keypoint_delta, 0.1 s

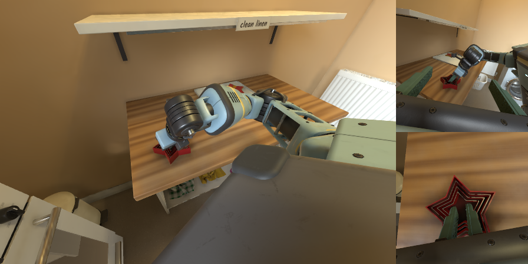R -90 362 314, -28 88 38, 81 1 58, 17. L -265 148 63, 67 7 74, 74 7 -67, 110. Camera 392, 0 70 72, 100 0 0

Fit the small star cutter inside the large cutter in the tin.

R500505500497499498504499503 L500500500
